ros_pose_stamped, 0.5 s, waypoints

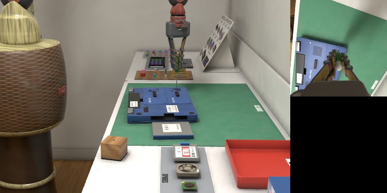R 631 224 134, 0 0 -100, 86 52 0, 13. Base. Camera 939 -1522 511, -24 93 -28, 97 25 -1
pose: {position: {x: 0.6313, y: 0.2235, z: 0.1343}, orientation: {x: -0.492, y: -0.870, z: 0.001, w: 0.001}}
gripper: {position: 0.0129}
base: {forward: 0.0000, left: 0.0000, turn_left: 0.000}

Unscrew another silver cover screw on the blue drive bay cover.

pose: {position: {x: 0.6311, y: 0.2238, z: 0.1360}, orientation: {x: -0.154, y: -0.988, z: 0.003, w: 0.000}}
gripper: {position: 0.0000}
